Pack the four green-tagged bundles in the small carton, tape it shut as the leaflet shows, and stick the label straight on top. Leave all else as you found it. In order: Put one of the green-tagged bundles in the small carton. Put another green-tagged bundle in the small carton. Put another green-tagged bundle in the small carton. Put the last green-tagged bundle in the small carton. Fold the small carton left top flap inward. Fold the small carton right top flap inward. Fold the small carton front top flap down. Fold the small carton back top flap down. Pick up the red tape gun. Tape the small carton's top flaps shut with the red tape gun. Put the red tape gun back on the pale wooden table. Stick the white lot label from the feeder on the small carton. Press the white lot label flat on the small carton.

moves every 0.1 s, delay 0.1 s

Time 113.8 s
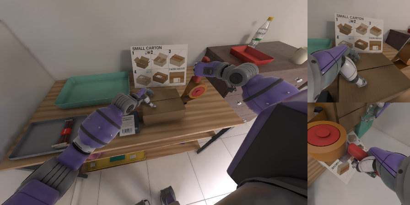C550 R558575376513522597402519509000t543567604i519537584m505533572r491529568e610571265 L498612347563576519520507402073t514497624i524410625m506409625r490460566e431588252 E478550

R486496497 Lm499497501
R491498498t498504498
hold
Rt498505497 Lt493503499
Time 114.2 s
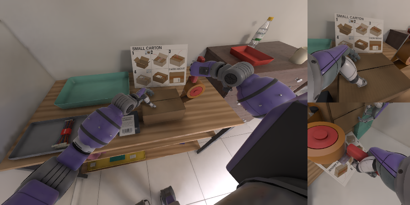C550 R554574375513522597403521509000t542566605i519536583m504533571r491530567e609572267 L498612347563576519520508402073t514498624i524410625m506409625r490460566e431588252 E478550

hold
R499496498
R499487496499500503500r500501497e499503498
R496480494500500502500e499501501
R490476495500501499500
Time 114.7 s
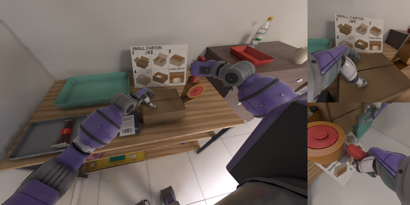C550 R554571374513521597403521508000t541567605i519536583m504534571r491530567e608572267 L498612347563576519520508402073t514498624i524410625m506409625r490460566e431588252 E478550

R482477497500501495500
R473477496500500490500 Lm499498500
R466479494501500487500
R462482493502500485500e487491535 Lt494502499
